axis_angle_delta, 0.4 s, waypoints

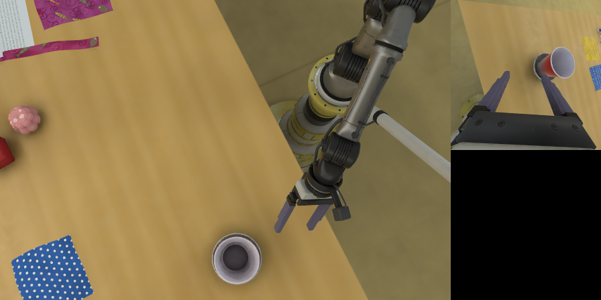R 324 288 146, 45 40 -80, 88 -35 33, 70. Camera 475 240 1125, -9 -17 -98, -90 43 0

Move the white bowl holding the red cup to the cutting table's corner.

done
